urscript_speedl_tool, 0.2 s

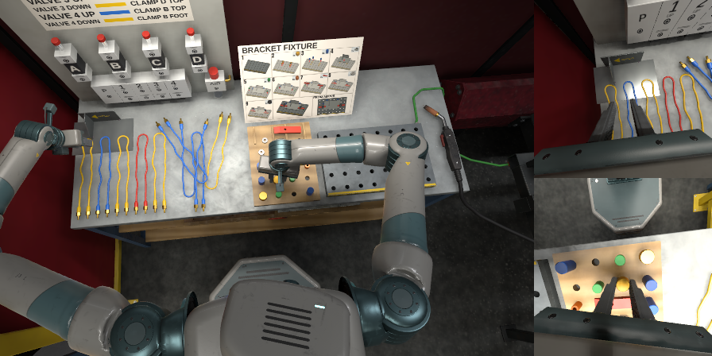R 55 1183 357, 0 100 0, -99 0 16, 29. L -611 1092 455, -3 95 31, 99 0 10, 34. Base. Camera 1199, 1 96 29, 100 -2 0

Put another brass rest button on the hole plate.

speedl(in_tool([-0.001, -0.006, -0.115, 0.00, 0.00, 0.00]), a=5) # right
rq_move(255) # right
speedl(in_tool([0.000, 0.000, 0.000, 0.00, 0.00, 0.00]), a=5) # left
rq_move(187) # left
set_base([0.000, 0.000, 0.00])
